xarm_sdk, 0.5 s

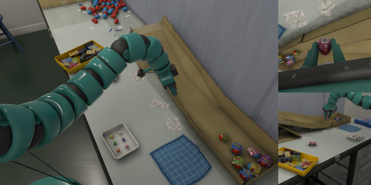R 739 -1 126, 39 -13 -91, 30 95 -1, 30. Camera 349 -479 732, 31 62 -72, 89 -45 -1
arm.set_servo_cartesian([738.8, -1.3, 125.5, -179.6, 24.5, 162.4])
arm.set_gripper_position(229)

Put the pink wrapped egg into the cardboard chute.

arm.set_servo_cartesian([793.8, -116.0, 134.3, -179.8, 22.4, 172.1])
arm.set_gripper_position(191)
